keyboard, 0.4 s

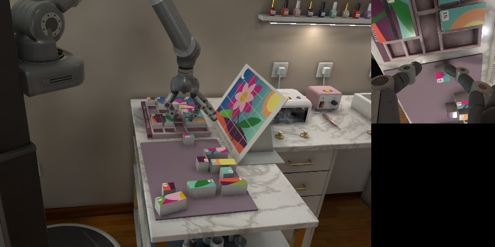R 28 612 1305, 0 100 0, 100 0 -3, 43, tips 0 -34 176, 30 125 157, 0 32 178, -30 125 157. Base. Camera 717, 3 44 90, 100 -6 0

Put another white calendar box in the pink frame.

> d24 f14 s48 q13
